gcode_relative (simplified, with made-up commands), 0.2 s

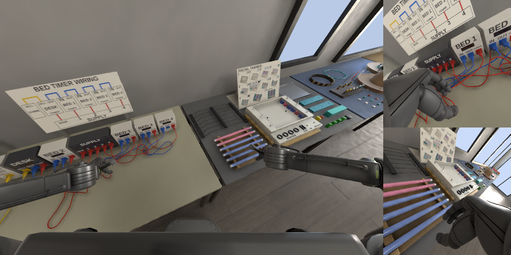R 419 -330 133, 10 10 -99, 71 -71 0, 27, tips 12 20 104, 17 59 105, 4 59 105, -11 59 103, -23 61 92. L 356 379 133, 10 -10 -99, -70 -71 0, 28, tips 12 -19 104, 18 -59 105, 4 -59 105, -10 -59 102, -23 -61 92. Base. Head 0 50. Camera 129 0 703, 64 0 -77, 0 -100 0

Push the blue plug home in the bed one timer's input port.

M2
